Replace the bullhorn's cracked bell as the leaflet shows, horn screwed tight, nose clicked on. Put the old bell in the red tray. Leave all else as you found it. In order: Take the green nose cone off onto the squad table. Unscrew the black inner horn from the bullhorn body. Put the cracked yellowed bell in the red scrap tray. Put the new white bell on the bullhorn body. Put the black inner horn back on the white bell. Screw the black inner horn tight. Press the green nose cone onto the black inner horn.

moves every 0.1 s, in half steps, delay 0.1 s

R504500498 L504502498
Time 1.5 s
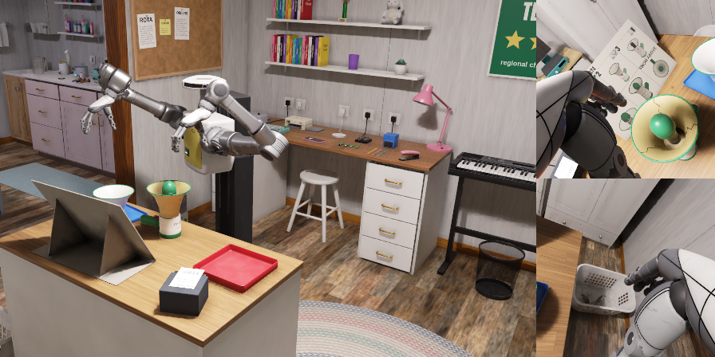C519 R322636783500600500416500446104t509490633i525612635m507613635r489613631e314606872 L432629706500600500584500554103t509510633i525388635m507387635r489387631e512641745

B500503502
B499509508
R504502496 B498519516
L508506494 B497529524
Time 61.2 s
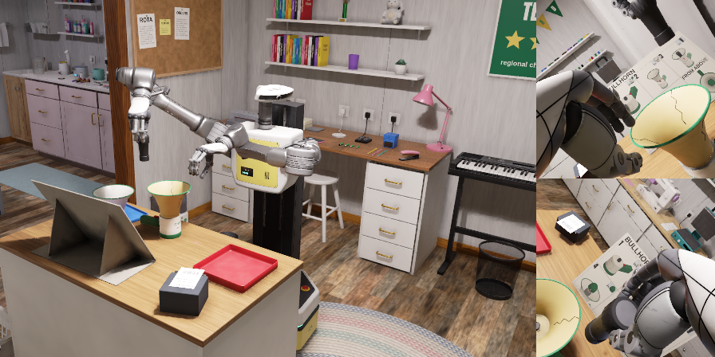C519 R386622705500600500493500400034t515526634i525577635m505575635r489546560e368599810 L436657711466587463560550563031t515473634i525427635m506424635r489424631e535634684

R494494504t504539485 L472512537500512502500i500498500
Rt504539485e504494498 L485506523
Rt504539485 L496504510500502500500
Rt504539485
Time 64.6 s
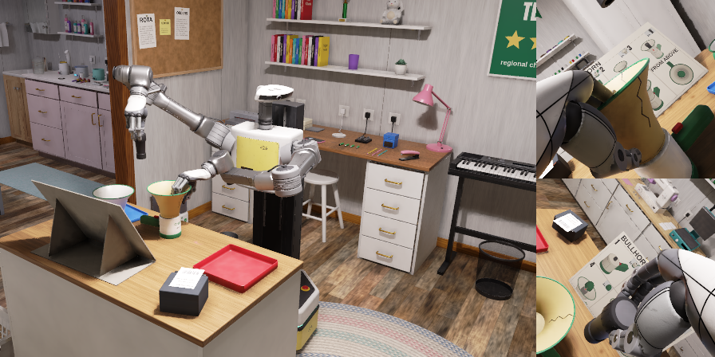C519 R384621706499600500493500400034t515526634i525577635m507575635r489546560e368598811 L420684708464587466564550559022t515469634i525430635m506431635r489430631e524653684

Rt504539485 Lt500497500i500505500m500505500r500502500
Rt504539485 Lt500497500i500505500m500505500r500499500
Rt504539485 Lt500497500i500505500m500505500
Rt504539485 Lt501497500i500505500m500505500
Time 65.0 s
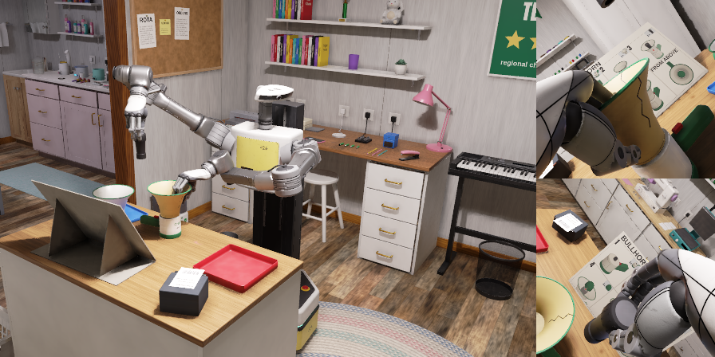C519 R384621706499600500493500400034t515526634i525577635m507575635r489546560e368598811 L420684708464587466564550559014t516466634i525435635m506437635r489432632e524653684

Rt504539485 Lt501497501i500505500m500505500
Rt504539485 Lt501497501i500505500m500501500
Rt504539485 Lt501496500i500500499
Rt504539485 Lt501494500i500498500
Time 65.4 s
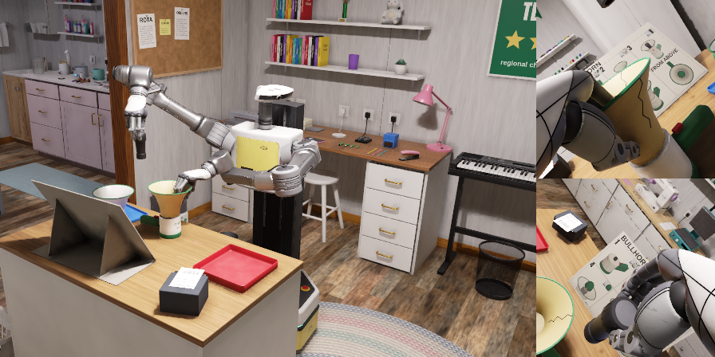C519 R384621706499600500493500400034t515526634i525577635m507575635r489546560e368598811 L420684708464587466564550559004t516462635i525441636m506441636r489431632e524653684

Rt505539485 Lt501494500
Rt505539485 L502490502t501495500
Rt505539485 L502480502t500495498i499504499m500503499r500501500
Rt505539485 L502472500t501488495i498509497m500506497r500502499
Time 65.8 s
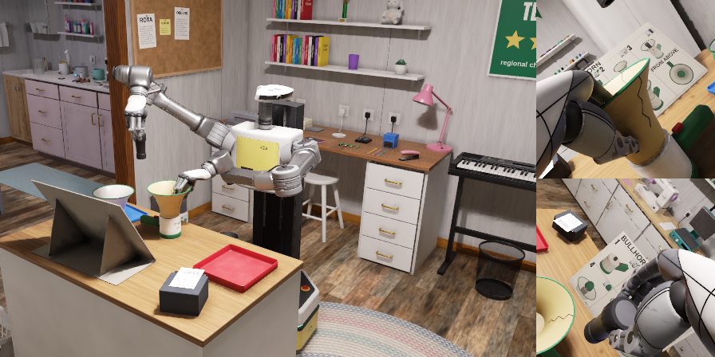C519 R384621706499600500493500400034t515526634i525577635m507575635r489546560e368598811 L420683708464587466564550559003t517458635i525438636m506440636r489431632e524652684

Rt505539485 L504470502t502483492i498512495m500508496r500503499
Rt505539485 L504464502t501486494i498509496m500506497
Rt505539485 L504462502t501484494i498509496
Rt505539485 L502476502t501482493i498510496m499506497
